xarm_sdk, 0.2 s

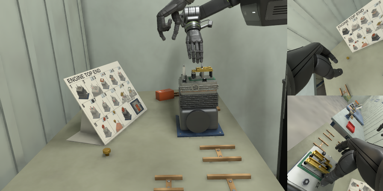R 339 70 1029, -2 2 -100, 0 100 2, 81, tips 12 -10 103, 18 89 104, 4 89 105, -10 86 103, -24 84 88. L 453 271 1136, 0 0 -100, -100 0 0, 9, tips 13 -24 104, 13 -55 105, 5 -37 62, -8 -34 56, -18 -33 50. Base. Camera 451 1102 1184, 11 -96 -27, -99 -9 -8
right.set_servo_cartesian([339.0, 69.9, 1029.4, 178.8, -0.9, -179.8])
right.set_gripper_position(850)
right.move_thumb(12.5, -10.1, 103.4)
right.move_index(17.6, 88.6, 104.1)
right.move_middle(3.8, 89.2, 105.2)
right.move_ring(-10.3, 86.3, 102.9)
right.move_little(-24.4, 84.4, 87.8)
left.set_servo_cartesian([453.0, 271.1, 1136.1, -179.7, -0.1, -90.2])
left.set_gripper_position(99)
left.move_thumb(12.6, -24.0, 104.5)
left.move_index(13.0, -55.0, 105.2)
left.move_middle(4.9, -36.9, 62.0)
left.move_ring(-8.1, -33.8, 55.7)
left.move_little(-18.1, -33.2, 49.6)
base.move(0.0, 0.0, 0.0)

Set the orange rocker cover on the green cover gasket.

right.set_servo_cartesian([339.5, 67.0, 1030.3, 178.8, -0.9, -180.8])
right.set_gripper_position(834)
right.move_thumb(12.5, -7.0, 104.4)
right.move_index(17.6, 81.1, 105.1)
right.move_middle(3.8, 85.2, 105.2)
right.move_ring(-10.4, 84.6, 101.9)
right.move_little(-23.3, 81.1, 88.9)
left.set_servo_cartesian([452.9, 271.1, 1136.1, -179.7, -0.1, -90.2])
left.move_thumb(12.6, -23.8, 104.5)
left.move_index(12.8, -54.4, 105.1)
left.move_middle(4.8, -36.8, 62.1)
left.move_ring(-8.1, -33.8, 55.8)
left.move_little(-18.0, -33.2, 49.6)
